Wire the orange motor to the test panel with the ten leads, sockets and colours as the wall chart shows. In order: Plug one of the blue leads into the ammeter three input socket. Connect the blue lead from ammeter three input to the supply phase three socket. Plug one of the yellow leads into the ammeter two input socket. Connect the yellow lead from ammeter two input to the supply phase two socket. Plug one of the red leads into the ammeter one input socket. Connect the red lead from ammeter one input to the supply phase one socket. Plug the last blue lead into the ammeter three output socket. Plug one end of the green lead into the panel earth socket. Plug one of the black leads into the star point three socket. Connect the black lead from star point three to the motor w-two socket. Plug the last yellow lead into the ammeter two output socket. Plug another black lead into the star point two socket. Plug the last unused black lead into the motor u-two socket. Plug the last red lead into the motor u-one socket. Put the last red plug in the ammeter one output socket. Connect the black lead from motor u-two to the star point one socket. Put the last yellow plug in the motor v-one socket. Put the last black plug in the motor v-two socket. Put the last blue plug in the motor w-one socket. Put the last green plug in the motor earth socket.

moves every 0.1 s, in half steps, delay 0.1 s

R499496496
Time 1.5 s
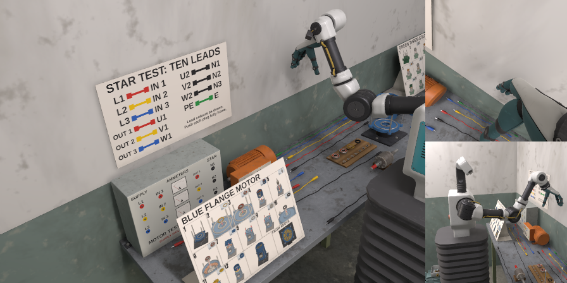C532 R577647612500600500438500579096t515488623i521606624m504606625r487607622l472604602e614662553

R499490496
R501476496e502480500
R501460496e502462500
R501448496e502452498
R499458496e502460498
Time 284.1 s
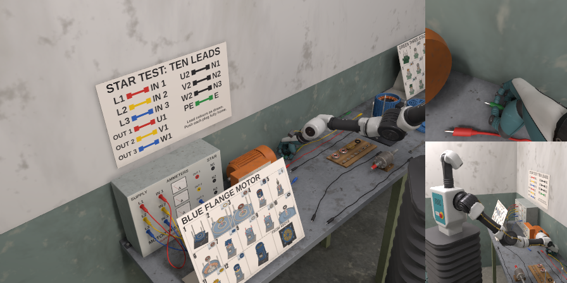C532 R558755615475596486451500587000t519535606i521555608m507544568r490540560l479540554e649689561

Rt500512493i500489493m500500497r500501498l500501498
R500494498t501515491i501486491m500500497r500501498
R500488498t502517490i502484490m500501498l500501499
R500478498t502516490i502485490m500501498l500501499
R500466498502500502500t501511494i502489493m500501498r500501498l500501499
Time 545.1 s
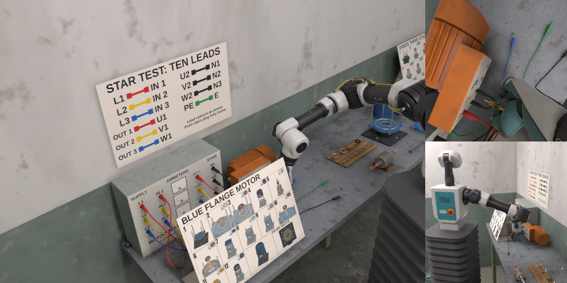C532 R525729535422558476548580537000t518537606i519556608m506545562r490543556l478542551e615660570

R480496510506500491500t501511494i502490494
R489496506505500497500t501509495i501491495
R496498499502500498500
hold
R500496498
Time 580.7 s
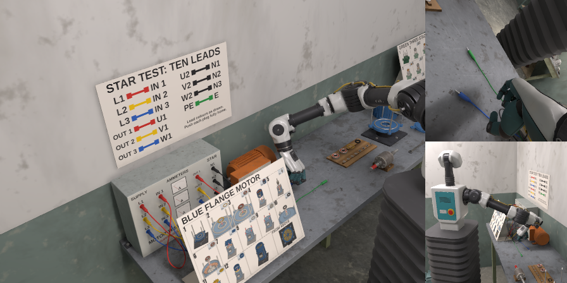C532 R552740554471596497574520436017t517524606i517569608m506544574r490540566l479539560e617661570

R514506521488536489500
R514506521487536491500
R514506521489536492500
R514508521489536492500
R511508525491536494500
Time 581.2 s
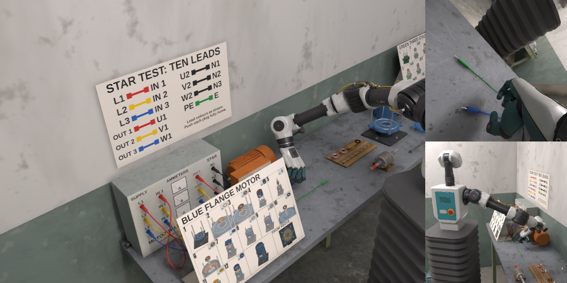C532 R556743560479597493550505414017t517524606i517569608m506544574r490540566l479539560e619662570

R509510526493534494500
R503512523496524497500
R500512512498512500500
R497506504
hold
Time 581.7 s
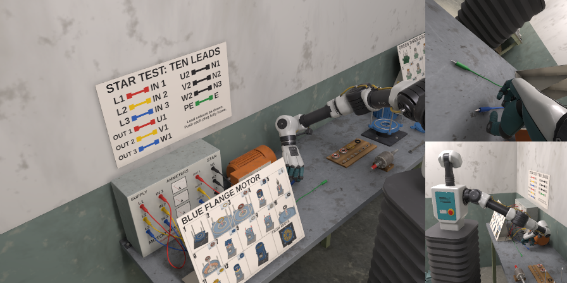C532 R558746566481598493528498404017t517524606i517569608m506544574r490540566l479539560e621665569

hold
hold
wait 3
R503496496
hold
hold
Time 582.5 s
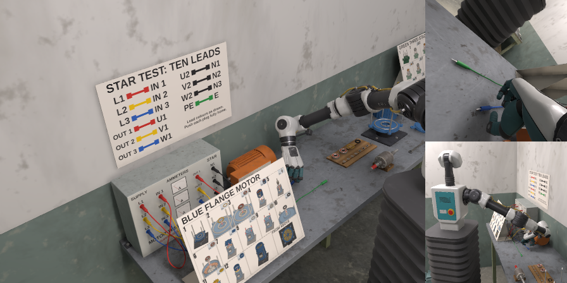C532 R557747566481598493528498404017t517524606i517569608m506544574r490540566l479539560e621665569

hold
R498512500
R494528501
R495532497
R497524495
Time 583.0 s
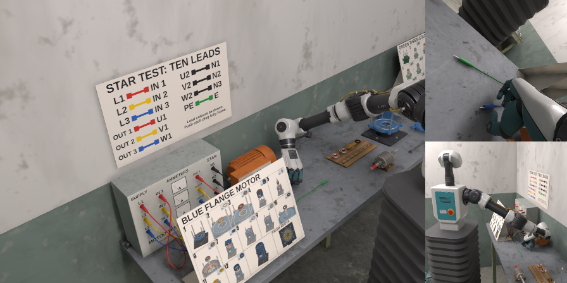C532 R557751566480598492528498404017t517524606i517569608m506544574r490540566l479539560e620670567

R499516496
R503508495500500498500
R511502488501500494500
R519500477504498489500
R524498470508498483500
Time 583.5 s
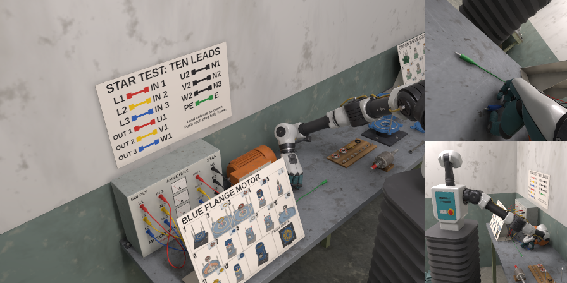C532 R558755565483598493528498404017t517524606i518569607m506544574r490540566l479539560e619674564

R527498469508496479500i499501500
R527498469509496477500
R523498468508496479500i499502501
R515498477507498485500
R507498487504500491500
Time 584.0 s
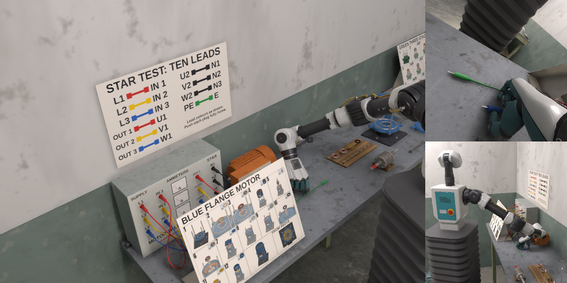C532 R565755558501600500531500405017t517524606i517569607m506544574r490540566l479539560e620674564

R498496502
R492492509
R488482510500500498500
R489470506501500496500t500505500i500495500
R488462500503500495500t500505499i501495498m500500499l500500499
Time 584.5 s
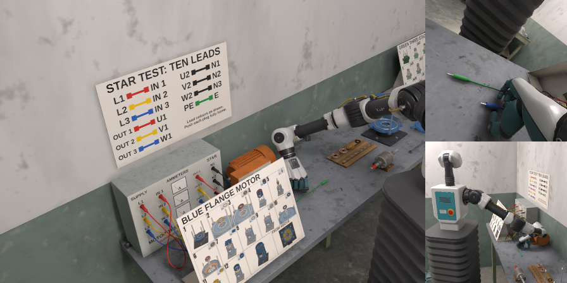C532 R563753559505600501531499405018t517524606i517570608m506544574r490540566l479539560e618674563

R487460493504500493500t500504500i500495499m500500501l500499500
R491472494t500505498i501494497m500500499r500500499l500500499
Rt500500501i500499501m500500501r500500501l500500501
Rt500503499i501495499m500500499r500501499l500500499
Rt500497501i500501501m500500501r500500501l500500501
Rt500498501i499502501
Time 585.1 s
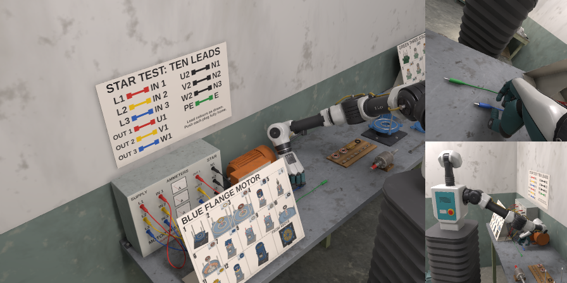C532 R561747559508600502531500405007t517531605i518562607m506543574r490540565l479539559e616672564

Rt500498501i499503501r500500501
hold
hold
R508502500503500495500
R516508503504500491500
R519516506504500489500
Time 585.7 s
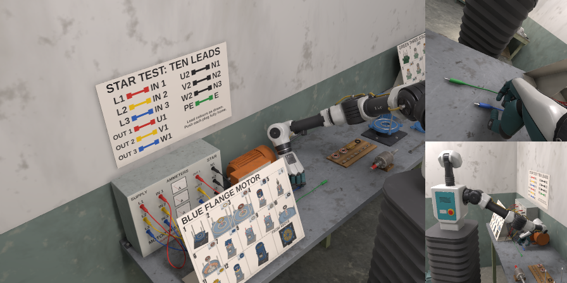C532 R562748559510599503531500405010t517529606i517565608m506543574r490540566l478539560e616672564

R519524506504500489500
R512526502
R504524499
R500516498
R501510496
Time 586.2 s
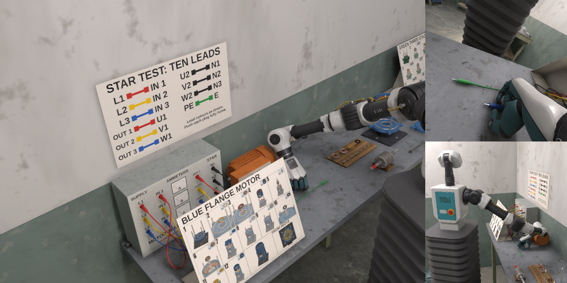C532 R566754561517598505531500405010t517529606i517565608m506543574r490540566l478539560e614677561

R500502498
hold
hold
Rt500504501i500496501
Rt501507498i501494498m500500499r500500499l501500499
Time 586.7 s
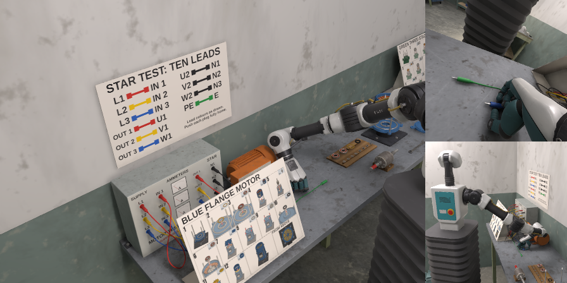C532 R566755561517598505531500405010t517529606i518565607m506543574r490540566l478539560e613678560

Rt502515494i503487493m500500497r500500497l501500497
Rt502520489i504482489
Rt501514493i502488493m500500497r500500497l501500497
Rt500510496i501490496m500500497r500500497l501500497
Rt499505498i501493498m500500497r500500497
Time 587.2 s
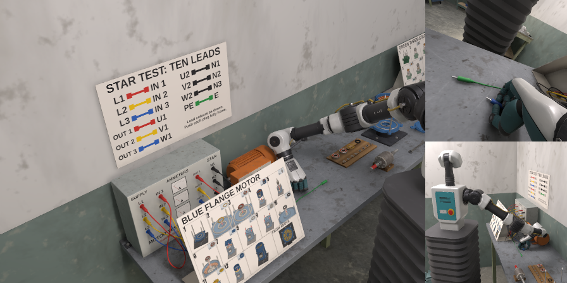C532 R566756561517598505531500405000t519539604i519558605m506543571r490540563l479539557e613678560

Rt500502499i501495499m500500497r500500497l500500498
Rt500504497i501493497m500500497r500500497l500500498
Rt500507496i501492496m500500497l500500498
Rt500510495i502490495m500500497r500501497l500501498
Rt500512494i502489494m500500497
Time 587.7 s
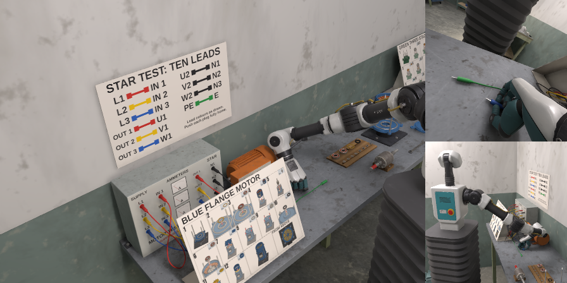C532 R566755560517598505531500405000t519538604i519558606m506544566r491540559l479539553e613678560

Rt501513492i503487492m500501498l500501499
R500494498t501514492i503486491m500501498r499501499l500501499
R501490496500498500500t501517491i503483490m500501499
R499480496502496500500t501515492i503485492m500501499r499501499l500501499
R497470493502492502500t500511495i502488494m500501499r500501499l500501499
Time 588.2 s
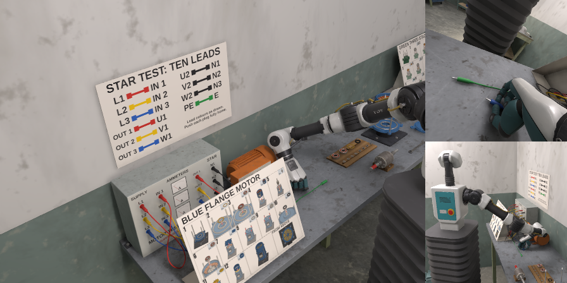C532 R566755560517598505532500405000t519538605i519558606m506545563r490541557l478541551e614678560

R496464491501484506500t500506497i501492496
R495466485500474508500r500502499
R491468482502468511500
R490472482504466511500
R489474483504466511500t500508496
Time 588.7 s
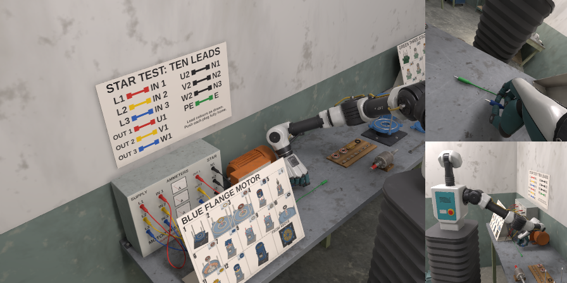C532 R564747558508599510550504413000t518538605i519557607m506546562r490543555l478542551e615673563

R490476482504464511500t500507497
R490476482502464513500t500508496
R490476482503464513500t500507496
R488476481503466513500t501509495i501491495
R486478481505466513500t501507496i501493496
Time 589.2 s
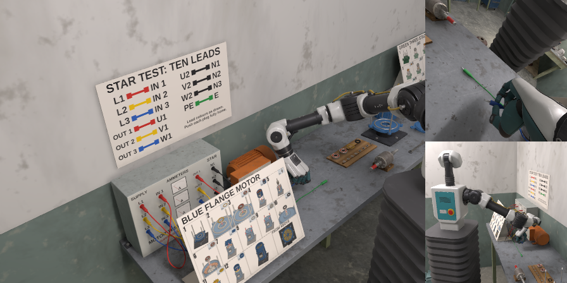C532 R560742554493599513574514434000t518538605i519557607m506546562r490543555l478542551e615669566

R485478483505466513500t501508495i501492495
R485478483505466513500t501507496i502493496
R485478483505466513500
R485480483505466513500
R485482483505466513500t500508496i501492495
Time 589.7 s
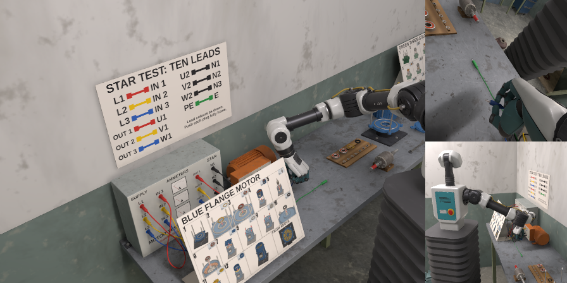C532 R555737550477596514588527460000t518538605i520557607m506546562r490543555l478542551e614666567

R484482480507464516500t500507497i500493496
R481482482507466516500
R481484482507466516500
R479486483505466515500t501507496
R479488483507466516500
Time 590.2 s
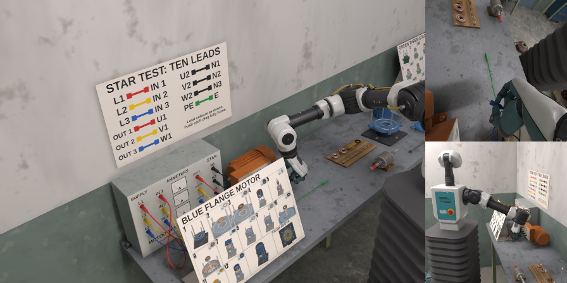C532 R550733545460591509591541491000t518538606i519557607m506546562r490543555l478542551e614663568

R479490483507468516500
R477492481507468518500
R475494483507468518500
R475494483507466518500
R475494483507466518500
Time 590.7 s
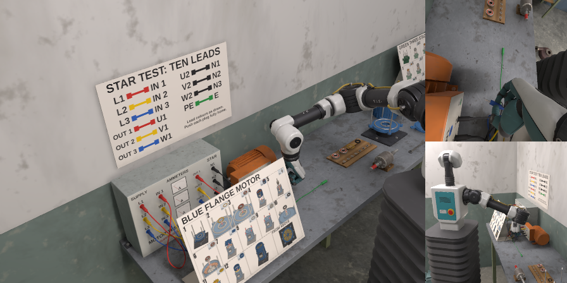C532 R543731541445584500582553520000t518538605i519557607m506546562r490543555l478542551e614662569

R473496482506468520500
R475496485507470518500
R479496485505472515500
R482496488503478513500
R487496491502486509500
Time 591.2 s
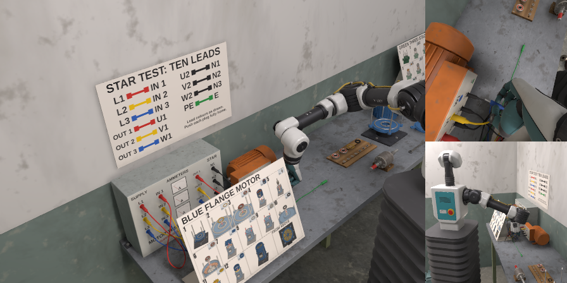C532 R537730537435575488564563543000t518538605i519557607m506546562r490543555l478542551e615661569

R493496494503492505500
R497498495
hold
hold
hold
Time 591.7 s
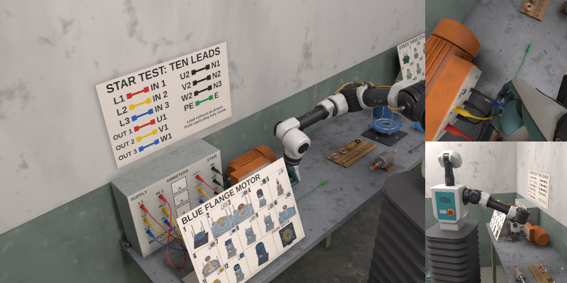C532 R535730536433573486560564547000t518538605i519557607m506546562r490543555l478542551e615661569

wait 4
R498498498
hold
hold
hold
R488496510
R477496522
R472496525498500500500
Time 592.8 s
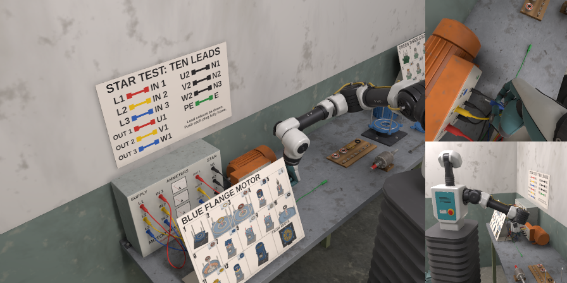C532 R534730537433573486560564548000t518538605i519557607m506546562r490543555l478542551e615662569

R475496521
R480496516
R485496513
R490496508
R495496503
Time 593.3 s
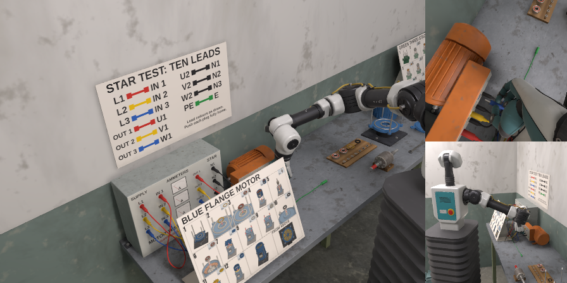C532 R528730543434573485560565547000t518538605i519557607m506546562r490543555l478542551e613662569

R498496500
hold
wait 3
R500498500
R500496502
R497496504
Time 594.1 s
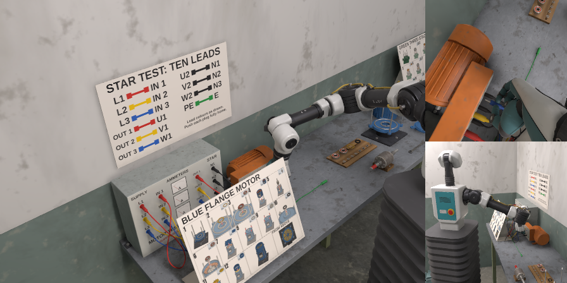C532 R528730544433573485560565547000t518538605i519557607m506546562r490543555l478542551e613662568

R495496503
R493498505
R495498505
R495498505
R497496504502500500500
